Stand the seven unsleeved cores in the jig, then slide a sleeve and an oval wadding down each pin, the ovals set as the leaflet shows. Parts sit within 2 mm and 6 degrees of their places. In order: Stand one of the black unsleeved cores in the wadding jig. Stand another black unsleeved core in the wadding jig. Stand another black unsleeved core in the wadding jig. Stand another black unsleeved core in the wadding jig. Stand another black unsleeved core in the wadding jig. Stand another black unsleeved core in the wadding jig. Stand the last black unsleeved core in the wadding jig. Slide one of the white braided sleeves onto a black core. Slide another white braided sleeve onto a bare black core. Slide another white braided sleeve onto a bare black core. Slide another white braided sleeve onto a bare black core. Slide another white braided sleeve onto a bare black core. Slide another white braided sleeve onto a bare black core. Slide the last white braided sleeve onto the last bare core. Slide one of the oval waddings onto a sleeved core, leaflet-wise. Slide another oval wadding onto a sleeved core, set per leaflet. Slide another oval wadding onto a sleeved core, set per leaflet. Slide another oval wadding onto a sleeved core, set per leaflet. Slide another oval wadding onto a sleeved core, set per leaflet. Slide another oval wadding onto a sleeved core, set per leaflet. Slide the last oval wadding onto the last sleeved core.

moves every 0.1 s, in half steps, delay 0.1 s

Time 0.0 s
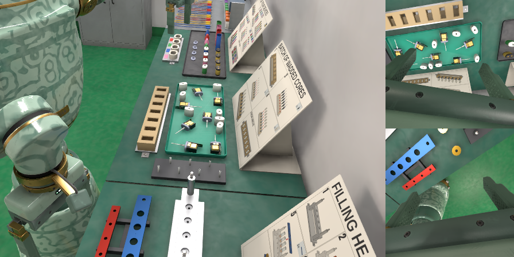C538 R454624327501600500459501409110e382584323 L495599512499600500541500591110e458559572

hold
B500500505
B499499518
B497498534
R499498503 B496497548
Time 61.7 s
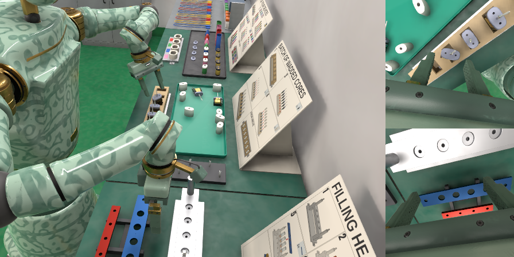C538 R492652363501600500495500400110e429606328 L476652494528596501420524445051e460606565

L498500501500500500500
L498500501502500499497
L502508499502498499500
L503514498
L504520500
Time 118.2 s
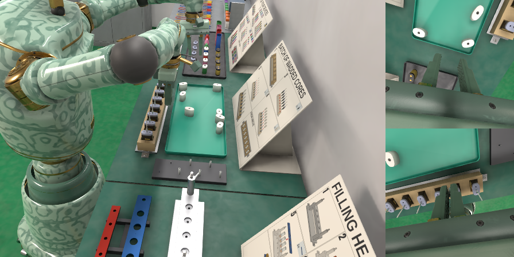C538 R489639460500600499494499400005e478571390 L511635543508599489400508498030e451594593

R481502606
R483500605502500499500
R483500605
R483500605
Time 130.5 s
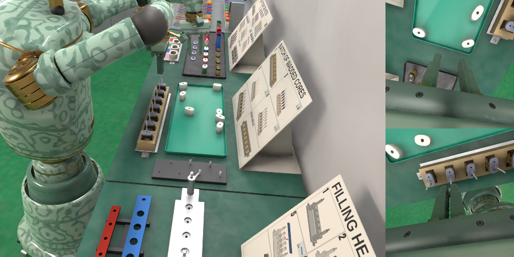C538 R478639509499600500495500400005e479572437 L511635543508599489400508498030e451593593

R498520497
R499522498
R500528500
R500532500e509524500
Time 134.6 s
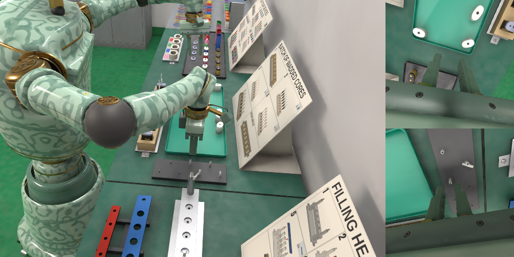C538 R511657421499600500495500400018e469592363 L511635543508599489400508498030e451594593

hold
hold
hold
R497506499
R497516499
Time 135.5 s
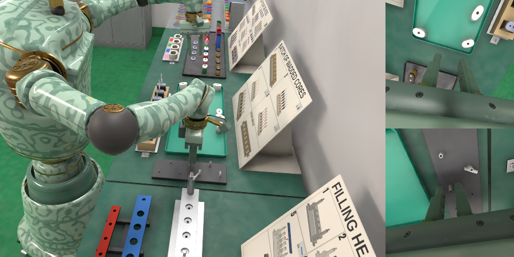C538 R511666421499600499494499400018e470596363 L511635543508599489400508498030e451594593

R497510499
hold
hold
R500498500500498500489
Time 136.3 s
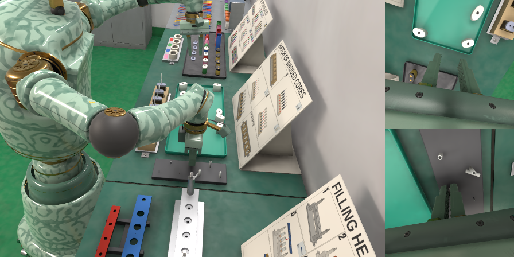C538 R511668421500600499495499400005e470597363 L511635543508599489400508498030e451594593

hold
R500498500500500500509
hold
hold
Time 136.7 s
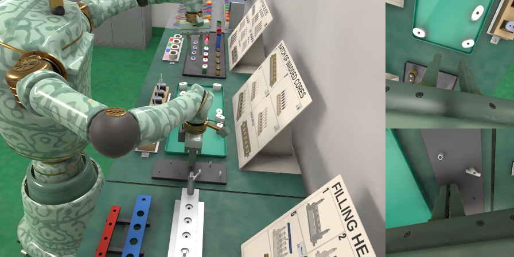C538 R511668421499600499495499400004e470598363 L511635543508599489400508498030e451594593

hold
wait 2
R499490498
R499482498502500499508
R498480501
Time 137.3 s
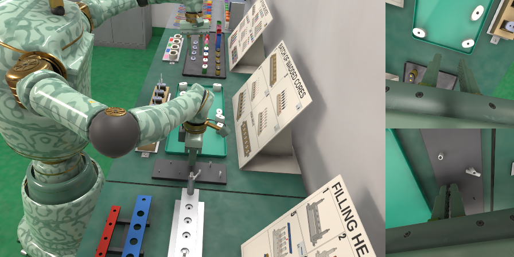C538 R511668421499600499495499400005e470597363 L511635543508599489400508498030e451594593

R498482501
R500488500
hold
hold
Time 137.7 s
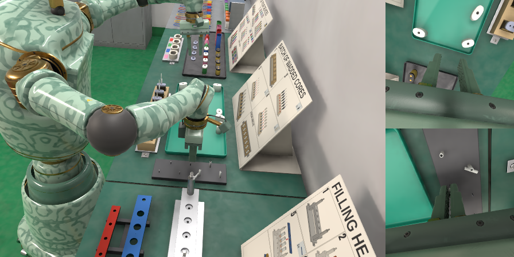C538 R511664421500600500495500400005e470596363 L511635543508599489400508498030e451594593

hold
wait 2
R498484501
R498466501
R497440502
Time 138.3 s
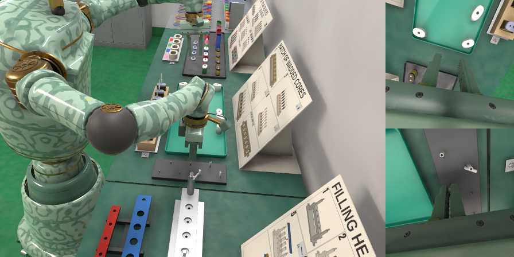C538 R511662421500600500495500400005e469595363 L511635543508599489400508498030e451594593

R496418509
R487410530498502501500
R476416552
R468442575
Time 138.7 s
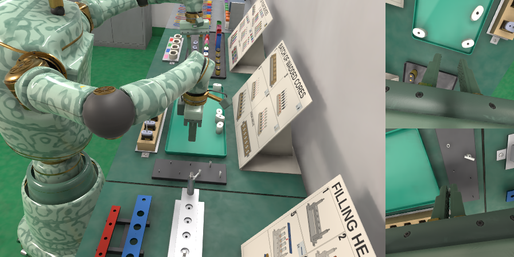C538 R509645425500600500495500400005e469587364 L511635543508599489400508498030e451594593

R461470590
R458488597
R455496600
R455500600
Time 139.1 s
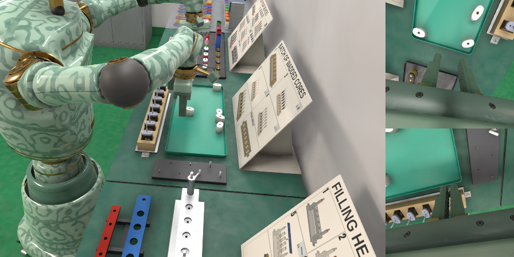C538 R500639445500600499495499400005e474578376 L511635543508599489400508498030e451594593

R455500600
R455500600
R455500600
R456500602502500499500
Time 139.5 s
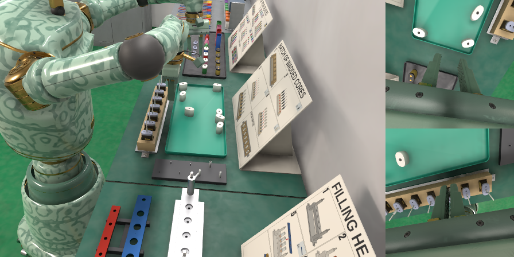C538 R490639467499600499495499400005e480573394 L511635543508599489400508498030e451594593

R456500602
R459500596
R463500587
R471498564
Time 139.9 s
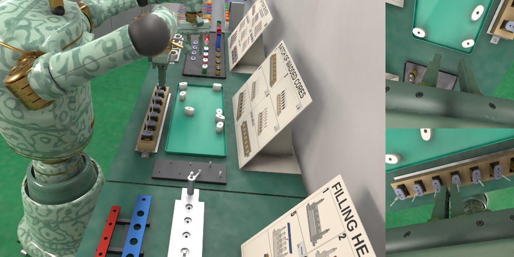C538 R481639488499600498495498400005e481569415 L511635543508599489400508498030e451594593

R481498540
R492500518
R498500505
hold
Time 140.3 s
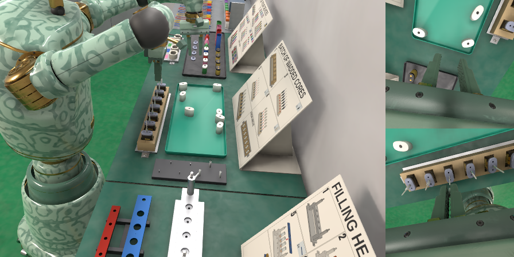C538 R478639495499600499495499400005e480569425 L511635543508599489400508498030e451594593

hold
R498508501
R497516499
R497522499e508518502
R497524499e510520497
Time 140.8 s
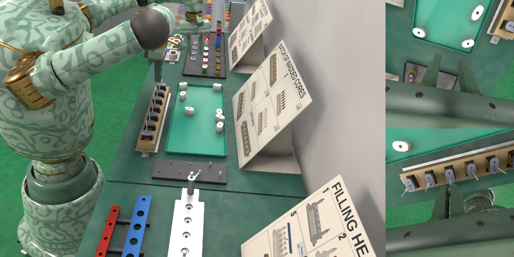C538 R477641496499600499495499400005e481570425 L511635543508599489400508498030e451594593

R497526499
R499532498
R500538500
R500540500
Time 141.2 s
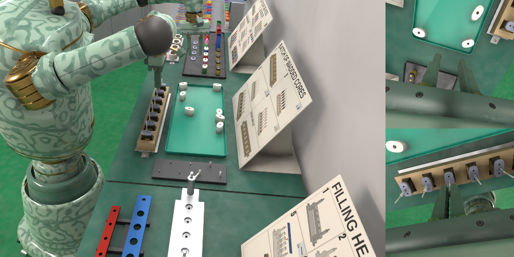C538 R477647495499600499495499400005e483574426 L511635543508599489400508498030e451594593

R499534498
R497524499
hold
R500502500
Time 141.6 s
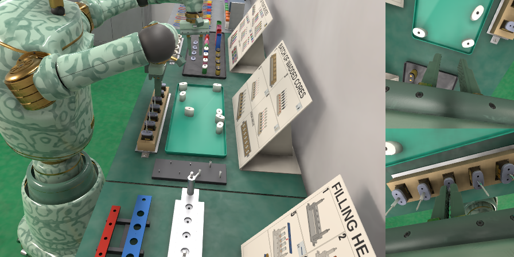C538 R477655495499600499495499400005e484578427 L511635543508599489400508498030e451594593

hold
hold
hold
R497498499500500500513
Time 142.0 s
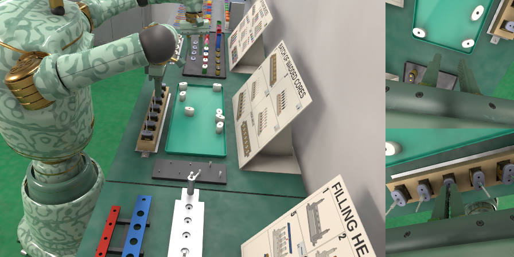C538 R478655495499600499495499400005e484579427 L511635543508599489400508498030e451594593

hold
R500496500
R500494500
R500482500
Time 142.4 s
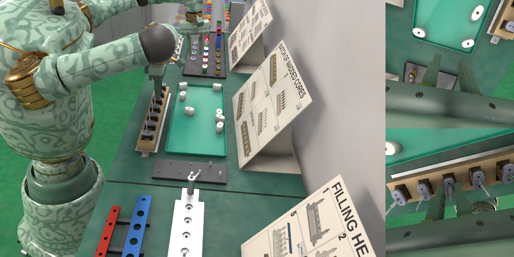C538 R477655495499600499495499400018e484579427 L511635543508599489400508498030e451594593

R499468498
R500452496
R503446489
R515460469
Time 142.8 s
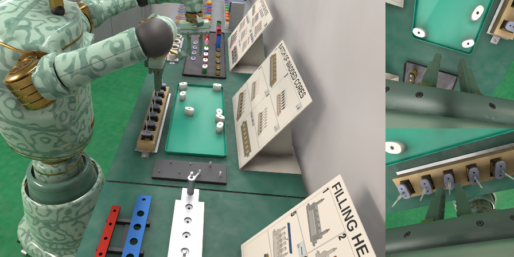C538 R478647495499600500495500400018e483574425 L511635543508599489400508498030e451594593

R525482443
R535496419
R542498406
R544498402e499520402
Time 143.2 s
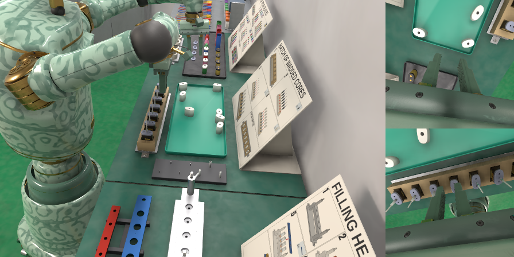C538 R484643481500600500495500400018e483572413 L511635543508599489400508498030e451594593

R546500401e492522404
R545500400
R545500400
R545500400
